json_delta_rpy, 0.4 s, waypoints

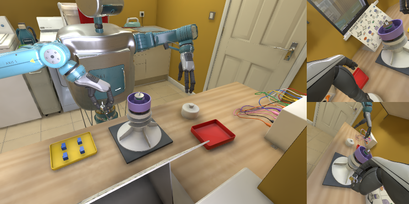R 443 -138 984, 0 0 -100, 53 85 0, 9, tips 15 33 124, 24 58 125, 6 57 125. L 507 224 1009, 0 0 -100, -91 42 0, 96, tips 15 12 123, 21 -106 124, 4 -106 125. Base. Camera 932 -271 1328, -66 51 -56, 58 81 4

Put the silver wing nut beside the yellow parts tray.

{"right": {"position": {"x": -8.5, "y": -19.2, "z": -104.1}, "rotation": {"roll": 0.0, "pitch": 0.2, "yaw": -20.5}, "grip": 0.00, "thumb": {"thumb_x": 1.3, "thumb_y": 13.3, "thumb_z": -4.1}, "index": {"index_x": -1.4, "index_y": -5.5, "index_z": -2.1}, "middle": {"middle_x": 0.1, "middle_y": -5.4, "middle_z": -2.9}}, "left": {"position": {"x": 0.0, "y": 0.0, "z": 0.1}, "thumb": {"thumb_x": 0.9, "thumb_y": -0.4, "thumb_z": -0.1}, "index": {"index_x": 0.4, "index_y": -0.2, "index_z": -0.3}, "middle": {"middle_x": 0.1, "middle_y": -0.8, "middle_z": -0.2}}, "base": {"forward": 0.1, "left": 0.0, "turn_left": 0.0}}
